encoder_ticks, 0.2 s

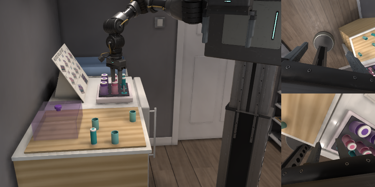R joints 80 117 -108 113 -64 -6 96, 130 -646 151, 0 0 -100, -22 -98 0, 42. L joints 145 -5 -125 97 -42 50 -163, 457 -8 480, 0 0 -100, 0 -100 0, 110. Torso joints 893. Base. Camera 1235 196 622, -79 -49 -37, -53 85 0
2961,3379,818,3332,1325,1979,3143,42,3701,1991,626,3151,1575,2618,191,110,893,0,0,2048

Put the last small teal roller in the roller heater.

2967,3282,833,3350,1305,1963,3257,42,3700,1989,626,3149,1575,2619,190,110,893,0,0,2048
